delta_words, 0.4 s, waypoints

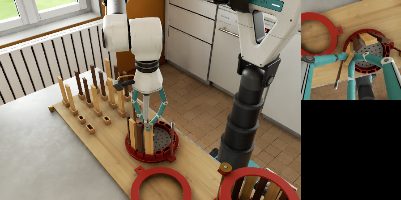R -14 566 589, 0 100 0, 11 0 99, 3, tips 0 -13 199, 4 3 197, -4 3 198. Base. Camera 1635, -1 62 78, 100 2 0

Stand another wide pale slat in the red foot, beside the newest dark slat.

R right 1 down 13 near 1 tipaway 0 open 30t500533486i485475488m515474488
